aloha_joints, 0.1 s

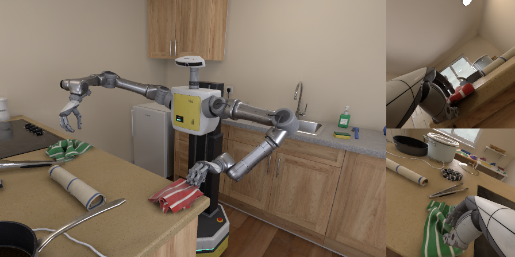R joints 89 77 -85 84 -77 58 -151, 674 -312 1032, -17 21 -96, 99 0 -17, 24, tips 15 30 134, 25 70 136, 7 71 136, -11 71 131. L joints 34 92 -81 119 -61 -63 144, 569 402 923, 83 0 -56, -56 0 -83, 32, tips 15 -26 134, 25 -75 135, 7 -75 136, -11 -75 131. Torso joints 655. Base. Camera 1231 890 1400, -77 -58 -28, -61 79 4
[0.589, 1.601, -1.421, 2.078, -1.067, -1.091, 2.522, 0.31, 0.015, -0.026, 0.134, 0.025, -0.075, 0.135, 0.007, -0.075, 0.136, -0.011, -0.075, 0.131, 1.560, 1.350, -1.490, 1.464, -1.350, 1.009, -2.628, 0.23, 0.015, 0.030, 0.134, 0.025, 0.070, 0.136, 0.007, 0.071, 0.136, -0.011, 0.071, 0.131, 0.655, 0.000, 0.000, 0.000]

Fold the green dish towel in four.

[0.587, 1.603, -1.421, 2.080, -1.068, -1.093, 2.521, 0.31, 0.015, -0.027, 0.134, 0.025, -0.075, 0.135, 0.006, -0.075, 0.136, -0.011, -0.076, 0.131, 1.560, 1.350, -1.490, 1.464, -1.350, 1.009, -2.628, 0.24, 0.016, 0.030, 0.134, 0.025, 0.071, 0.136, 0.006, 0.072, 0.136, -0.011, 0.071, 0.131, 0.655, 0.000, 0.000, 0.000]
